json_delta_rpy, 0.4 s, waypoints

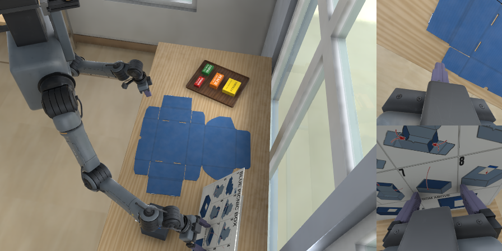R 439 -747 890, 58 -34 -74, -51 -86 0, 93. L 428 64 873, 26 -3 -97, -14 -99 0, 0. Base. Camera 172 -1126 2324, 22 53 -82, 94 -33 4

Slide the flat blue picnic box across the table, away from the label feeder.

{"right": {"position": {"x": 40.1, "y": -19.6, "z": -2.0}, "rotation": {"roll": 0.4, "pitch": 0.1, "yaw": 3.9}}, "left": {"position": {"x": 0.4, "y": 0.3, "z": 0.2}, "rotation": {"roll": 0.0, "pitch": 0.0, "yaw": -0.1}}}
